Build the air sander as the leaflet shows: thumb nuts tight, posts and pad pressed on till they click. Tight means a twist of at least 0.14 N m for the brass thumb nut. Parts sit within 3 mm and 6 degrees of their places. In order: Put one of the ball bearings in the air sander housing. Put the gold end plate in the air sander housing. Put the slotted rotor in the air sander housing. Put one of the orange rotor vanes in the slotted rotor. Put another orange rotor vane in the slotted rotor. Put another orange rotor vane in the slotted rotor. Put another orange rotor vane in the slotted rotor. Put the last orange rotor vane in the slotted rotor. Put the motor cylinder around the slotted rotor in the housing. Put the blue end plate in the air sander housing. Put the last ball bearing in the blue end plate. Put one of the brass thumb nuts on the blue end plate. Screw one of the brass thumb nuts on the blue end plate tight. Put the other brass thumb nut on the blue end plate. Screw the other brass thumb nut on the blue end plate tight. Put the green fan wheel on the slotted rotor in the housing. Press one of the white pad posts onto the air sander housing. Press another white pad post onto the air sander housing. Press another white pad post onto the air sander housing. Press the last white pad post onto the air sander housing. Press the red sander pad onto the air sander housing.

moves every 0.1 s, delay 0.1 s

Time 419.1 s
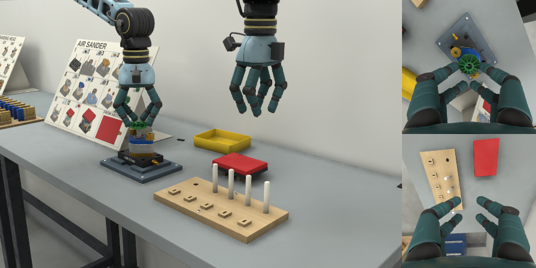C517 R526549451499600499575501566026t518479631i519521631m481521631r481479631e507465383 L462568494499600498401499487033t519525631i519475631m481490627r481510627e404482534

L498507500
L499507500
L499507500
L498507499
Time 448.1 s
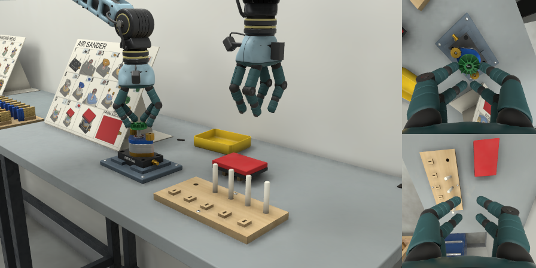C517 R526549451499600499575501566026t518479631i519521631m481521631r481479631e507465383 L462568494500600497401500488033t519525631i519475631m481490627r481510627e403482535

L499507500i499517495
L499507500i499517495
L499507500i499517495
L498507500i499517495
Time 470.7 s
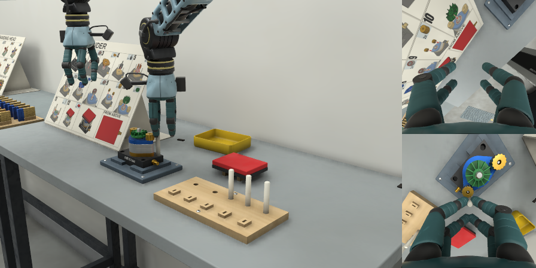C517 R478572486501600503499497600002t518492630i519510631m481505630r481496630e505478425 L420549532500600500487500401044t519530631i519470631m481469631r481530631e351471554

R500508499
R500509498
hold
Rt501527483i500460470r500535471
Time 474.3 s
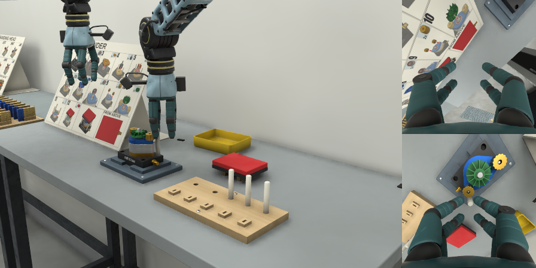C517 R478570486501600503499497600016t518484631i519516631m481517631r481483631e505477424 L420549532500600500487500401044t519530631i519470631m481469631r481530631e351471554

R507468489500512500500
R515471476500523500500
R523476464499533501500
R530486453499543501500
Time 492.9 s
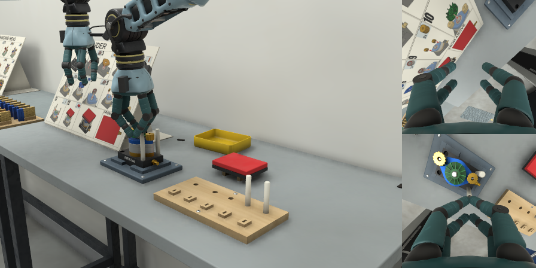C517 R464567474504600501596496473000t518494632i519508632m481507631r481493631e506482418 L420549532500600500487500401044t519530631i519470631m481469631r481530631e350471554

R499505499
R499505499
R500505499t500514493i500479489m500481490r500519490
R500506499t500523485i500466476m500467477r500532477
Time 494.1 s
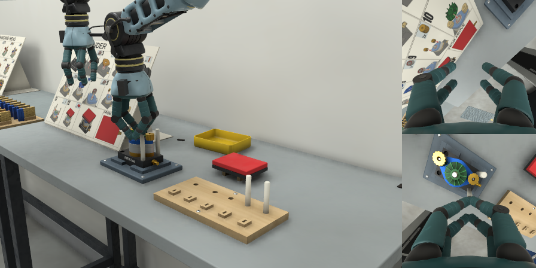C517 R464568474504600501596497473000t518497630i519507630m481504630r481495630e505483418 L420549532500600500487500401044t519530631i519470631m481469631r481530631e351471554

R501492499
hold
Rt501525483i500462470m500464471r500535471
Rt501526482i500461469m500464470r500536470
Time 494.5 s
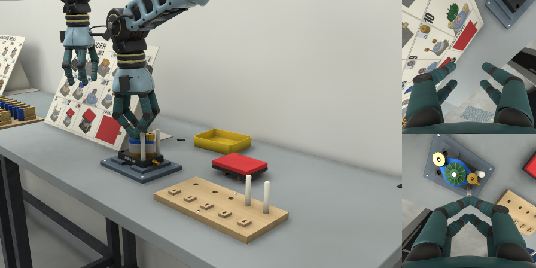C517 R464567474504600500596497474000t518497630i519506630m481504630r481495630e506482418 L420549532500600500487500401044t519530631i519470631m481469631r481530631e350471554

Ri500461468m500463469r500537469
R500499499
hold
Rt500523484i500464472m500466473r500533473
Rt500509493i500480487m500482488r500518488
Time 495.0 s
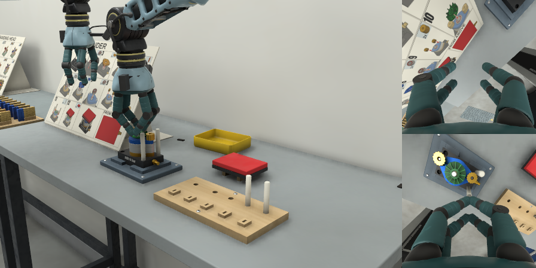C517 R464566473503600500596497474000t519497630i519506630m481505630r481495630e506482418 L420549532500600500487500401044t519530631i519470631m481469631r481530631e350471554

Rt500492499i500502498m500504498r500496498
Rt500486501i500511501m500513501r500487501
Rt500488502
Rr500491502
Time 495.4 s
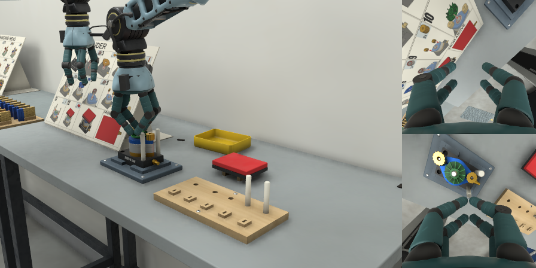C517 R464566473504600500596497474011t519486630i519513630m481513630r481487630e506482418 L420549532500600500487500401044t519530631i519470631m481469631r481530631e350471554

Rm500504501
Ri500501500r500499500
Rt500501500
Rm500499500r500501500
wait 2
R500493499500501500500
R502485497500503500500
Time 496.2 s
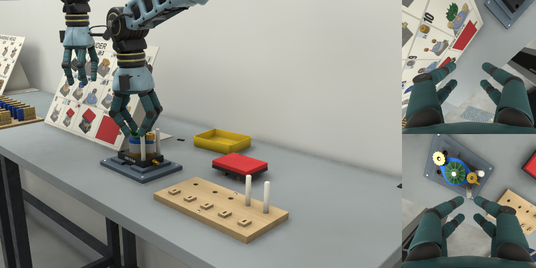C517 R464566473504600500596497474017t519484631i519517631m481516631r481484631e506482418 L420549532500600500487500401044t519530631i519470631m481469631r481530631e350471554

R508477492500508500500
R517474484500513500500m500501500r500499500e509482476
R531479472500521501500
R544485462500528501500
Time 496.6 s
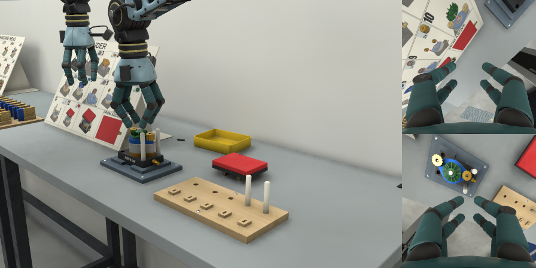C517 R467559471503600500593497465017t519484631i519517631m481516631r481484631e508477411 L420549532500600500487500401044t519530631i519470631m481469631r481530631e350471554

R555493453500538501500
R562497448500545501500
R565500445500549501500
R565502444500551500500
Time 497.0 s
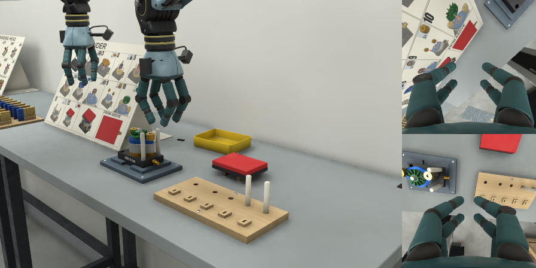C517 R485557456501600499571499429017t519484631i519517631m481517631r481483631e508473387 L420549532500600500487500401044t519530631i519470631m481469631r481530631e350471554

R564503446500548500500
R560506449500544500500
R552512456500536500500
R542519465500529499500
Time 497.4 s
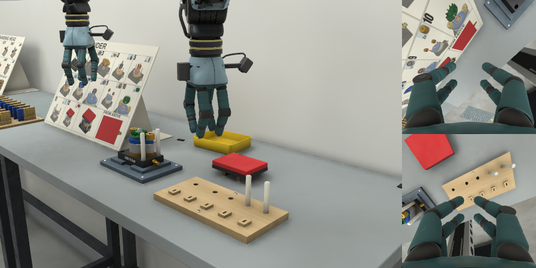C517 R506558439500600500525500403017t519484631i519517631m481517631r481483631e501469370 L420549532500600500487500401044t519530631i519470631m481469631r481530631e350471554

R528526476500520499500
R515529486500513499500
R506525493500507499500
R501518498e504504508
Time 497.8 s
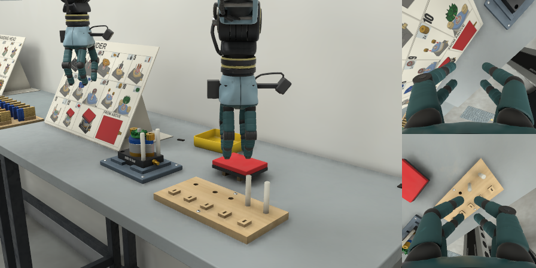C517 R516567432500600500501500400017t519484631i519517631m481517631r481483631e501471369 L420549532500600500487500401044t519530631i519470631m481469631r481530631e350471554

R499510499e504500507
Re503498505
hold
hold
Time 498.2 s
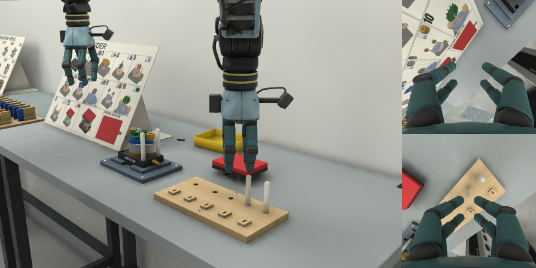C517 R516570431500600500500500400017t519484631i519517631m481517631r481483631e502470371 L420549532500600500487500401044t519530631i519470631m481469631r481530631e350471554

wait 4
R498499500
hold
hold
hold
R499500500
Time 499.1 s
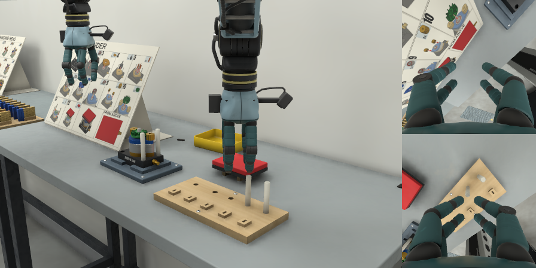C517 R516570431500600500500500400017t519484631i519517631m481517631r481483631e502470371 L420549532500600500487500401044t519530631i519470631m481469631r481530631e350471554

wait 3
R499508501
R500517502
R500522502500501501500
R499519501
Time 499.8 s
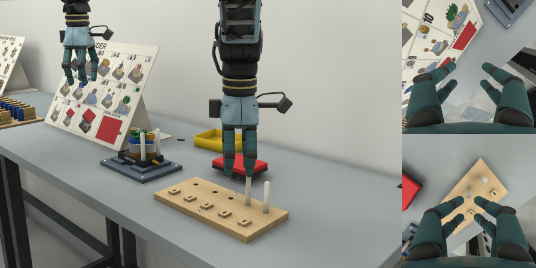C517 R516575432500600500500500400017t519484631i519517631m481517631r481483631e503472373 L420549532500600500487500401044t519530631i519470631m481469631r481530631e350471554

R499512500
R499506499501500499500
R499501499
Rt500505500i500495500m500495500r500505500
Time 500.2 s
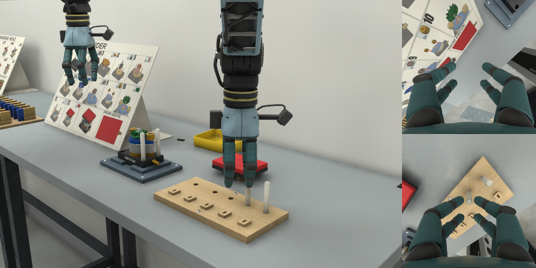C517 R516578432500600500499500400017t519484631i519517631m481517631r481483631e503473375 L420549532500600500487500401044t519530631i519470631m481469631r481530631e350471554

hold
Rt500505500i500495500m500495500
Rt500505500i500495500m500495500r500505500
Rt500501500i500499500m500495500r500505500
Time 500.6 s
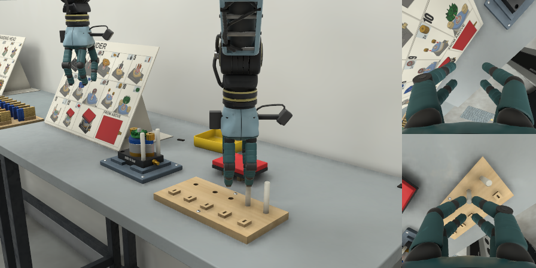C517 R516578432500600500499500400007t519489631i519512631m481512631r481488631e503473375 L420549532500600500487500401044t519530631i519470631m481469631r481530631e350471554

Rm500495500
Rm500495500r500505500
Rm500495500r500505500
Rt500504498i500494498m500497498r500503498
Rt500508497i500489496m500492496r500508496
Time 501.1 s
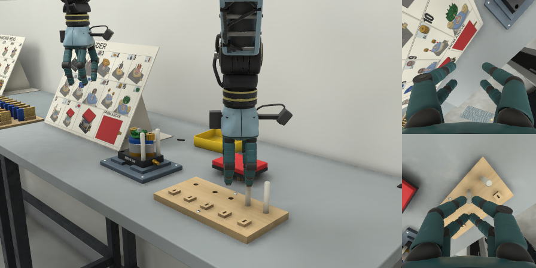C517 R516578432500600500499500400008t519489631i519513632m481507632r481493631e503473375 L420549532500600500487500401044t519530631i519470631m481469631r481530631e350471554

Rt500511496i500484493m500487493r500513493
Rt500510496m500487493
Ri500484493
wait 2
R499493500
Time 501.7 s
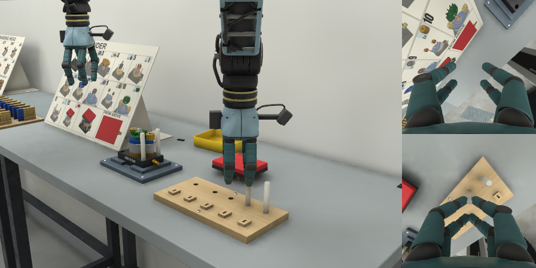C517 R516578432500600500499500400004t519491631i519511631m481505630r481494630e503473375 L420549532500600500487500401044t519530631i519470631m481469631r481530631e350471554

R499484500
R498470501500499500500
R496458502
R490448507500498500500
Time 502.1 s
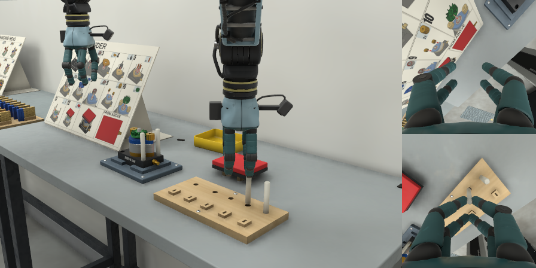C517 R516570432500600501500501400004t519491631i519511631m481505630r481494630e502471371 L420549532500600500487500401044t519530631i519470631m481469631r481530631e350471554

R483442513500497500500
R472446523499496501500
R462454531499495501500
R454468539499495501500
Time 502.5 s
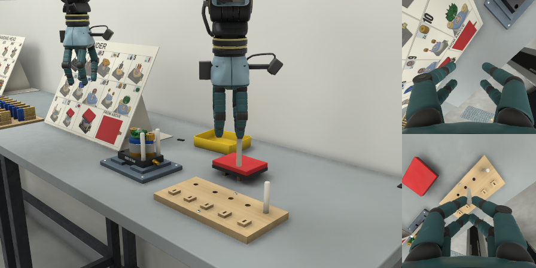C517 R509553438500600500504500400004t519491631i519511631m481505630r481494630e501467368 L420549532500600500487500401044t519530631i519470631m481469631r481530631e350471554

R449479544500494500500
R446488547500494500500e520506549
R444492547500494500500e519508556
R443494547500494501500e517507561
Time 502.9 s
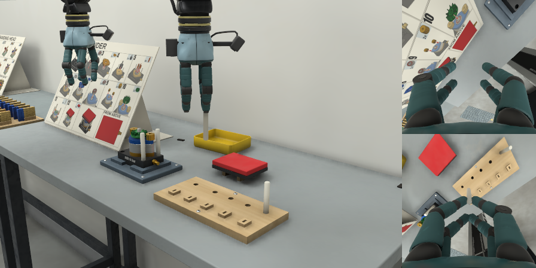C517 R492547453500600500510500401004t519491631i519511631m481505630r481494630e507469382 L420549532500600500487500401044t519530631i519470631m481469631r481530631e351471554

R443495547500494501500
R444495546500494501500
R444495547501494500500
R444495546501495500500
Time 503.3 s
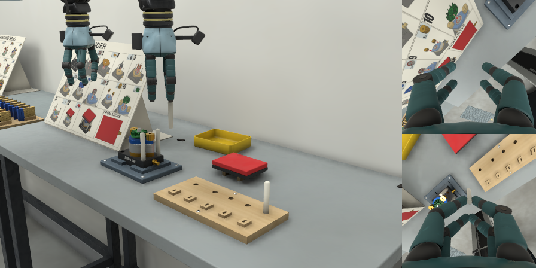C517 R474546469500600499517499401004t519491631i519511631m481505630r481494630e510472404 L420549532500600500487500401044t519530631i519470631m481469631r481530631e350471554

R444497546501495501500
R445500545501495501500
R447506544501496501500e477511564
R455514538501496500500
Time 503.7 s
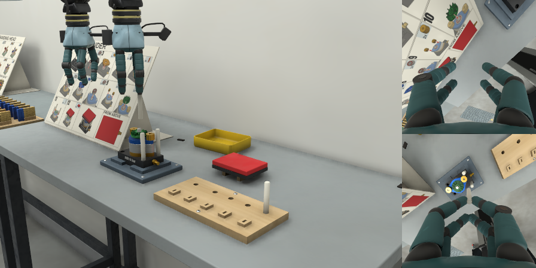C517 R456546484500600499522499403004t519491631i519511631m481505630r481494630e505476427 L420549532500600500487500401044t519530631i519470631m481469631r481530631e350471554

R464523529
R478534518501498500500
R489541508
R496543502
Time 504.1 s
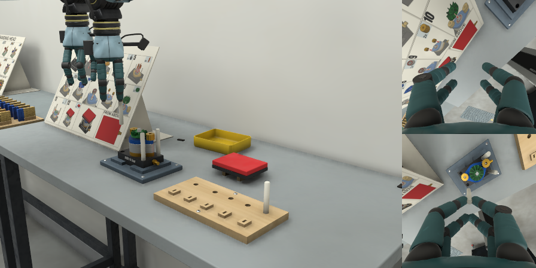C517 R447555492500600499525499403004t519491631i519511631m481505630r481494630e497482438 L420549532500600500487500401044t519530631i519470631m481469631r481530631e350471554

R500539498
R501529498
R501520498
hold
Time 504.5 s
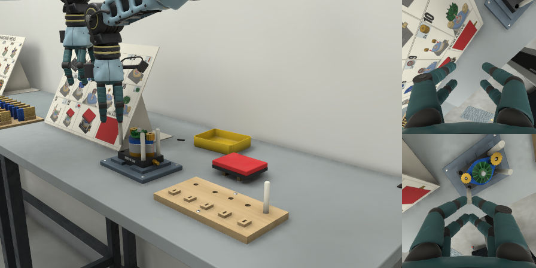C517 R446566492500600499525499403004t519491631i519511631m481505630r481494630e495487438 L420549532500600500487500401044t519530631i519470631m481469631r481530631e350471554

R500505499
hold
hold
hold
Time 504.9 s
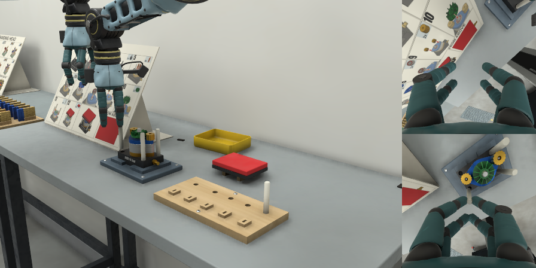C517 R446567492500600500525500403004t519491631i519511631m481505630r481494630e495488438 L420549532500600500487500401044t519530631i519470631m481469631r481530631e350471554

hold
hold
R501499498
R501500497
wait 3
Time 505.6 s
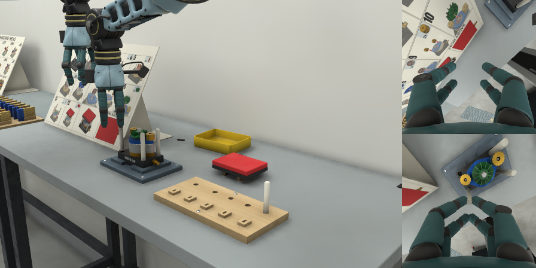C517 R447567492500600500525500403004t519491631i519511631m481505630r481494630e495488438 L420549532500600500487500401044t519530631i519470631m481469631r481530631e350471554

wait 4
R500501499499500499500
R500502499498500499500
hold
R500501499499500499500
hold
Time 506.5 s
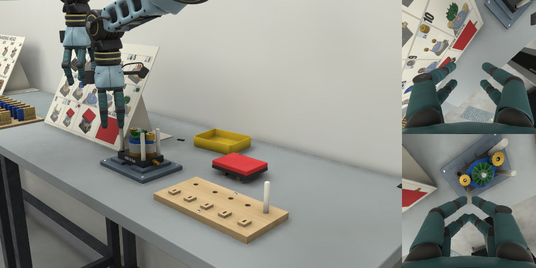C517 R447568492501600498525498403004t519491631i519511631m481505630r481494630e494488439 L420549532500600500487500401044t519530631i519470631m481469631r481530631e350471554

hold
hold
R500500499
R500502499
R499504499
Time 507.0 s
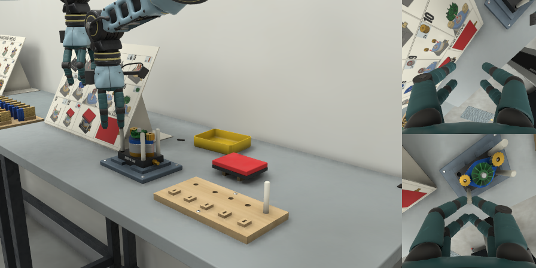C517 R447568492501600498525498403004t519491631i519511631m481505630r481494630e494488439 L420549532500600500487500401044t519530631i519470631m481469631r481530631e350471554

R499506499
R500506499
R500506498
R500504498i500483492
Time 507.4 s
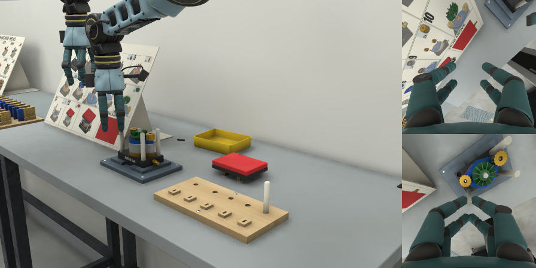C517 R447570492501600498525498403004t519491631i519511631m481505630r481494630e493489439 L420549532500600500487500401044t519530631i519470631m481469631r481530631e350471554

hold
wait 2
Rt500506497i500487494m500491495r500509495
Rt500502499i500496498m500497498r500503498
Rt500499500i500501500m500501500r500499500
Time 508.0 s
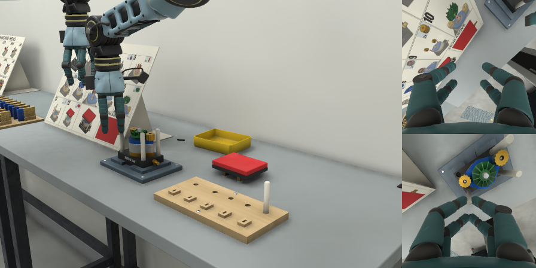C517 R447571492501600498525498403005t519490631i519511631m481506630r481494630e493489439 L420549532500600500487500401044t519530631i519470631m481469631r481530631e350471554

Rt500497500i500504500m500503500r500497500
Rt500495500i500505500m500505500r500495500
Rt500494500i500505500m500507501r500493501
Rt500497500i500501500m500507501
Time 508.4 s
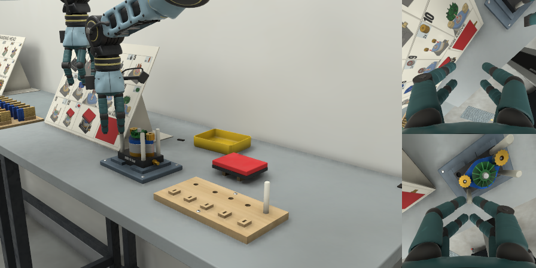C517 R447571492501600498525498403015t519485631i519516631m481510630r481489630e493489439 L420549532500600500487500401044t519530631i519470631m481469631r481530631e350471554

Rr500496501
Rr500497500
R500495499
R500491499
R500488499
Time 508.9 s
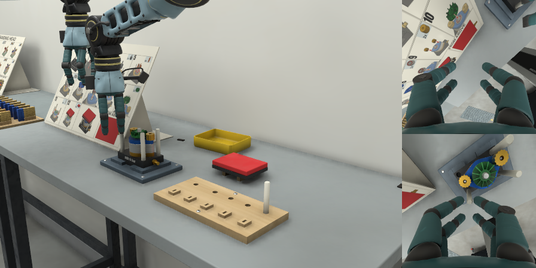C517 R447570492501600498525498403015t519484631i519516631m481515631r481485631e494489439 L420549532500600500487500401044t519530631i519470631m481469631r481530631e350471554

R500489498
R500492498
hold
hold
